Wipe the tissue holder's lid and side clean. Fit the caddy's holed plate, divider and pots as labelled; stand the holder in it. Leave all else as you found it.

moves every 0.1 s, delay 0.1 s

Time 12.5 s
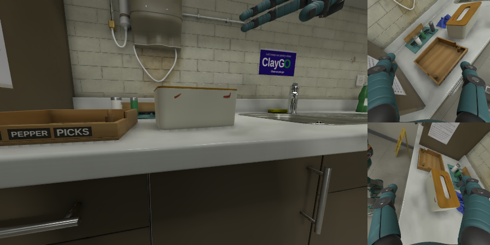C508 R543459317410544503482457588126t500425646i512574647m488574647e623499294 L422457288530549582575541448126t500575645i512426647m488426647e371488209 E474508

hold
R500498500 L500497500
R500492499e501492499 L500491499e499488493
R501484499501500500500e502484497 L500484499501500500500e499478487
R501477499e502477497 L501477499e500471487
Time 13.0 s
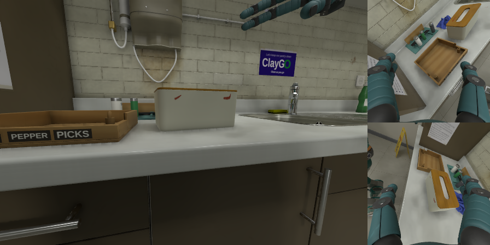C508 R543458316410544503482457588126t500425646i512574647m488574647e624499294 L422456288530548582575541448126t500575645i512426647m488426647e370488208 E474508

R500473499e502473498 L501473499e500467490
R500473499500500501500e502473497 L501472499500500501500e501468491
R500475499e502475496 L500475499501500501500e502471491
R501477499501500500500e502476496 L500476499e503474491
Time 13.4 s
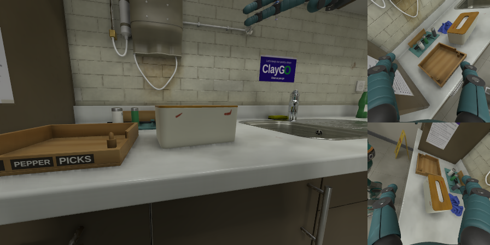C508 R544457314410543504482456588126t500425646i512574647m488574647e625499292 L423455286530548583575542449126t500575645i512426647m488426647e371484202 E474508

R501478499e502477495 L500478499e503475491
R500478499e502476494 L501477499e504474491
R500478499e502476493 L500478499e505474490
R500477499e503475493 L500477499e505473489
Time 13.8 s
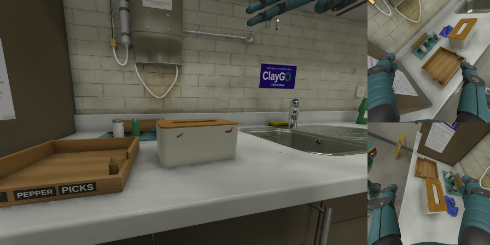C508 R544458313410543504482455588126t500425646i512574647m488574647e627500288 L424456284530547583575543449126t500575645i512426647m488426647e373484197 E474508

R500480500500500500500e503477492 L500481500e506476488
R500483501e503477491 L500484501e507476487
R499487502e503479490 L499487502e508478486
R498494503498500499500e503485491 L498496503498500499500e507484488
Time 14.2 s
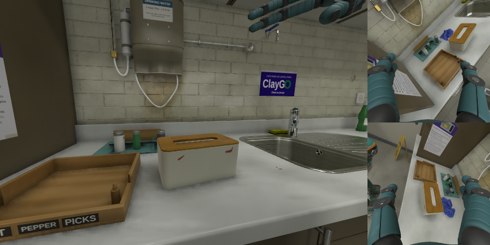C508 R545463312410543504482455587126t500425646i512574647m488574647e628502284 L424461283530547583575543449126t500575645i512426647m488426647e376486191 E474508

R498501504 L497504504e504493493
R499504503 L498506503
R500501501
hold
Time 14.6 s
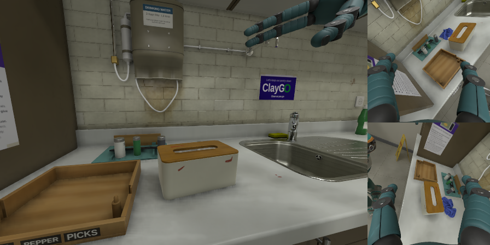C508 R544468313410544503482457589126t500425646i512574647m488574647e629503282 L423467284530549582575540448126t500575645i512426647m488426647e378488187 E474508

hold
E503502
E520516
E547538
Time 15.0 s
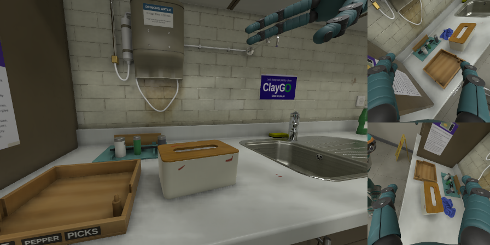C508 R545467312410544504482457589126t500425646i512574647m488574647e629503281 L424466285531548582575541448126t500575645i512426647m488426647e378487188 E474508

E569556
E573559
E554544
hold
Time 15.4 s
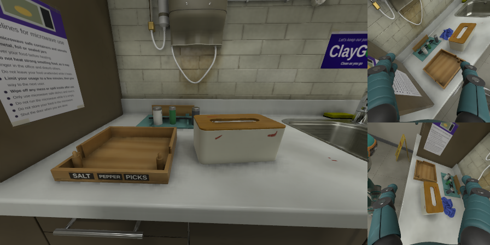C521 R565463299414544527506457590126t500425646i512574647m488574647e638498246 L441462304551548571558541430126t500575645i512426647m488426647e371483222 E489521

hold
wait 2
L500499500
hold
hold
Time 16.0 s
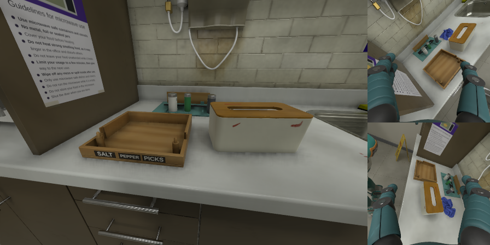C524 R570462294416544533512457589126t500425646i512574647m488574647e639497237 L446461308556548567553541426126t500575645i512426647m488426647e371481232 E493524

B500498499
B500494498
B500489495
B499485493
B499480491
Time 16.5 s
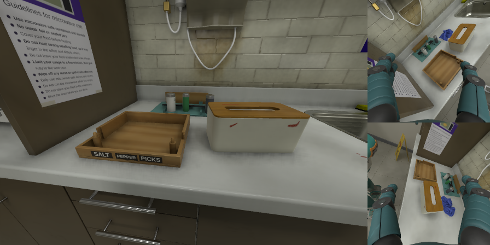C524 R570461294417544533512457589126t500425646i512574647m488574647e640497237 L446461308556548567553541426126t500575645i512426647m488426647e372481232 E493524

B499476490
B499472488
B498469487
B498467486
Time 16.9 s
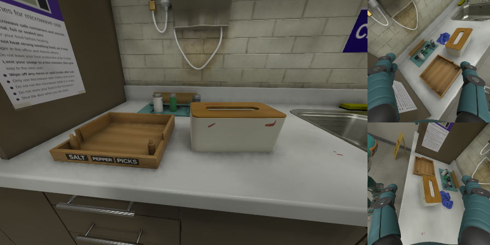C524 R570462294417544533512457589126t500425646i512574647m488574647e640497237 L446461308556548567553541426126t500575645i512426647m488426647e371481232 E493524

B498465485
B498463484
B498462483
B498463483
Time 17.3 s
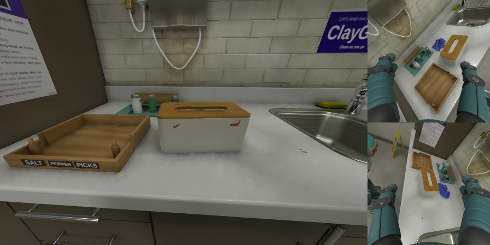C524 R570461294417544533512457589126t500425646i512574647m488574647e639497237 L446461308556548567553541426126t500575645i512426647m488426647e371481232 E493524

B498463484
B498464485
B498466485
B498469486
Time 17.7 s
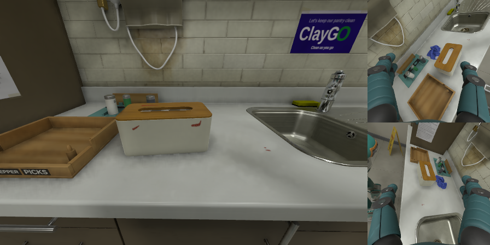C524 R570462294416544533512457589126t500425646i512574647m488574647e639497237 L446461308556548567553541426126t500575645i512426647m488426647e371481232 E493524

B499471487
B499474489
B499479491
B499483493
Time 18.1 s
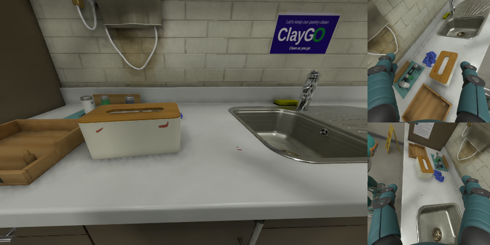C524 R570462294416544533512457589126t500425646i512574647m488574647e639497237 L446460308556548567553541426126t500575645i512426647m488426647e371481232 E493524

B499487494
B500492496
hold
hold
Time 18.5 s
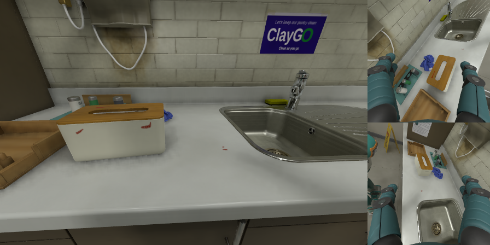C524 R570462294416544533512457589126t500425646i512574647m488574647e639497237 L446460308556548567553541426126t500575645i512426647m488426647e371481232 E493524

hold
hold
hold
hold
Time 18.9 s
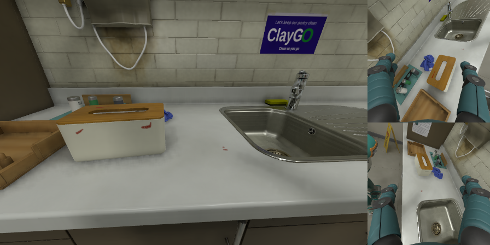C524 R570461294416544533512457589126t500425646i512574647m488574647e639497237 L446460308556548567553541426126t500575645i512426647m488426647e371481232 E493524

hold
hold
R498502500503497499500t500508500i500492500m500492500 L502506499497496500500t500492500i500509500m500509500
R496506501507493499500t500512500i500488500m500488500 L506513497494492499500t500488500i500512500m500512500
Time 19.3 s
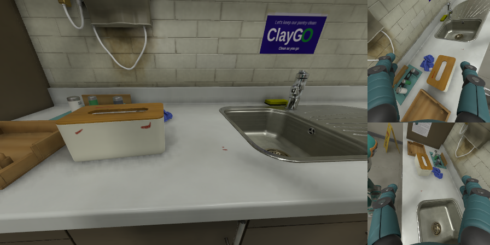C524 R570462294416544533512456589126t500425646i512573647m488573647e639497237 L446461308556549567554541426126t500575646i512426647m488426647e371481232 E493524

R493510503513487498500t500511500i500489500m500489500 L511524495489485498500t500489500i500511500m500511500
R491514504517481497500t500508499i500490499m500490499 L514534493484480497500t500491500i500504500m500504500
R489516505520478496500t500507500i500489500m500489500 L516539492481476497500i500504500m500504500
R488516505521477496500t500506500i500489500m500489500 L516541492480475497500t500501500i500504500m500504500
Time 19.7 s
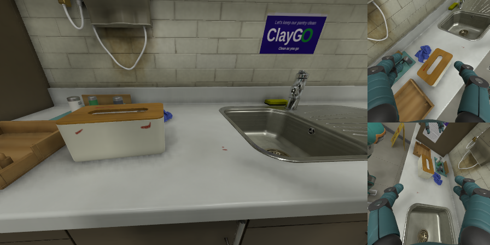C524 R567466295412541523492439578101t500439646i512558647m488558647e636503241 L451473305540560569572526435105t500561646i512438647m488438647e371478233 E493524

R487516505522477496500t500506500i500488500m500488500 L516541492480475497500t500501500
R487517505522477496500t500507500i500490500m500490500 L517541493480475497500i500499500m500499500
R488517505522478496500t500508500i500496500m500496500 L516540493481475497500t500492501i500506501m500506501
R488516505522478496500t500508500i500497500m500497500 L515537494482476497500t500498500i500501500m500501500
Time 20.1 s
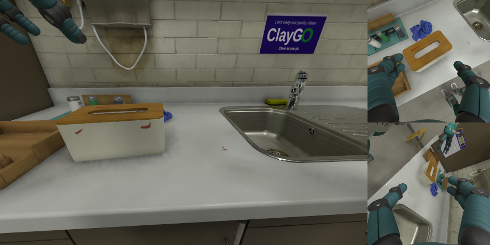C524 R561474297409541505466419547081t500447646i512545647m488545647e628509250 L457491302518578560592508462103t500561646i512441647m488441647e379476248 E493524

R487516504522477496500t500499500i500499500m500499500e490499516 L511528495486482498500t500492500i500507500m500507500e518499522
R487516504522477496500t500506500i500491499m500491499e498491511 L507518496491489499500t500502499i500498499m500498499e510495512
R488516504522477496500t500501500i500499500m500499500e500488509 L503508498496494499500
R488516504522477496500t500505500e500487510
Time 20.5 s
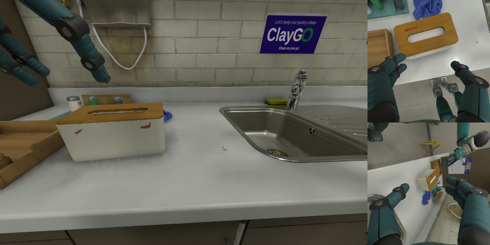C524 R556481299413547490452412505070t500453646i512540646m488540646e624509257 L461502300507587548599501484094t500556646i512445647m488445647e387476258 E493524

R487516504522477496500e501485511
R487517504522477496500e500486512 L500501500
R488515504522478496500e499485512
R488515504522478496500e499484511
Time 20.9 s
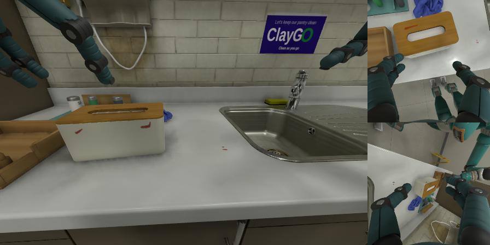C524 R551488300421557478453421461070t500456646i512543647m488543647e624503262 L461502300507587548599500485099t500559646i512442646m488442646e388477259 E493524

R487516504522477496500e496486512
R487516504522477497500e495488512
R487515504522477497500e494490512
R487516503522477496500e495489511
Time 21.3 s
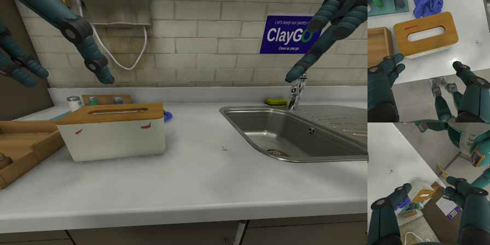C524 R545495302433569474469442424070t500456646i512543647m488543647e622497267 L461502300507587548599500485099t500559646i512442646m488442646e388477258 E493524

R487516503522477496500e495489510
R488515503522478496500
R488515503522479497500
R488514503520480497500
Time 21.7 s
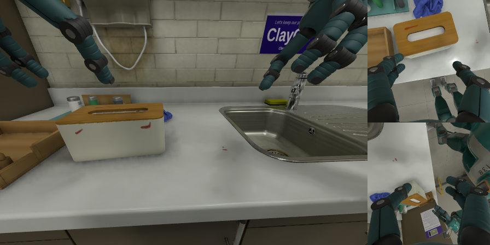C524 R540503303445581478496472404070t500456646i512543647m488543647e619494272 L461502300507587548599500485099t500559646i512442646m488442646e388477259 E493524

R491510502515484497500
R494506501509490498500
R497503500504496500500
R499501500502499500500
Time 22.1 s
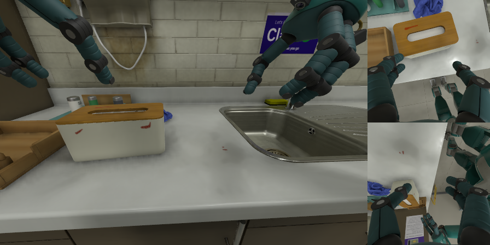C524 R537507304452586484515491402070t500456646i512543647m488543647e615495275 L461502300507587548599500485099t500559646i512442646m488442646e388477258 E493524

hold
R501500500500500500500
hold
R500500501 L500500501
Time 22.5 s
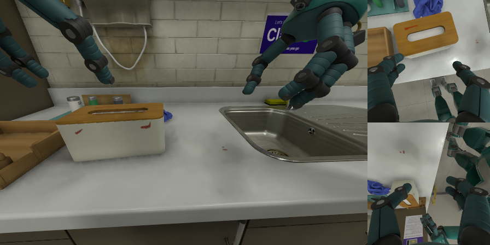C524 R537507304452586485516492402070t500456646i512543647m488543647e615495275 L461502300507587548599500485099t500559646i512442646m488442646e388477258 E493524

R496500503 L501501507
R491501507 L503502516
R485502514 L505503530
R479503520 L506503542499500500500
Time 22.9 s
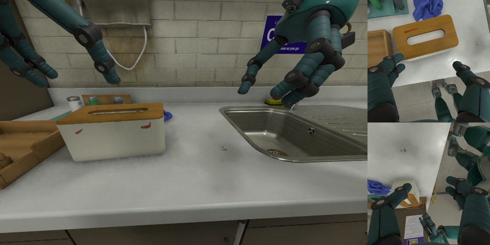C524 R534507306452586485516491402070t500456646i512543647m488543647e614495276 L462502304507587548599500484099t500559646i512442646m488442646e389477260 E493524

R474503524 L507503550
R472503526 L508503552
R472503526 L507504552
R472504526 L507504552
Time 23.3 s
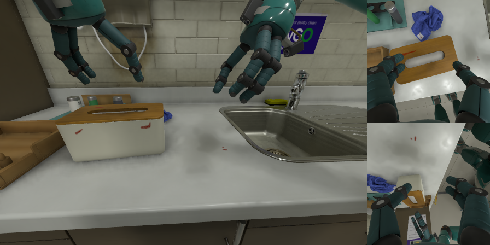C524 R523509317452586484516491402070t500456646i512543647m488543647e603495284 L465504325507588546599500485099t500559646i512442646m488442646e397478266 E493524

R474503525 L508504552
R477503522 L508505551
R483502516 L508510548
R489501510 L507516543
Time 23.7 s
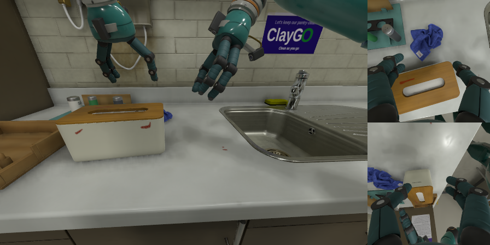C524 R513510327452586484516491402070t500456646i512543647m488543647e591493290 L469506347507588546599500484099t500559646i512442646m488442646e408477273 E493524

R495501505 L505522537
L505528532
R500500500 L504530529
L504528526
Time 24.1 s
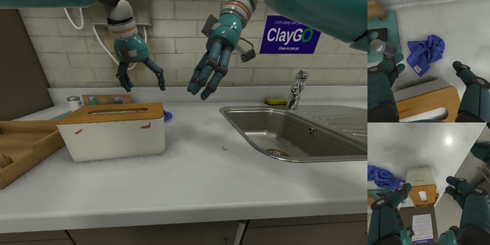C524 R510511329452586485516491402070t500456646i512543647m488543647e587492292 L471517363507588546599500484099t500559646i512442646m488442646e419479278 E493524

L503521520
L502514512500500500500
L501506506
hold
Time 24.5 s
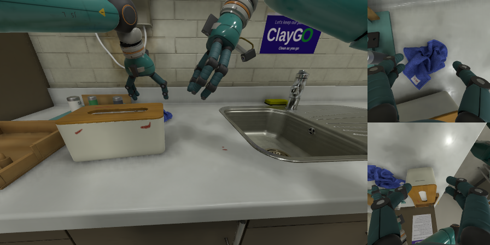C524 R510510329452586485516491402070t500456646i512543647m488543647e587492291 L472525370507588546599500484099t500559646i512442646m488442646e427481280 E493524

hold
hold
L500501500
hold
L500501500t500495500i500505500m500505500
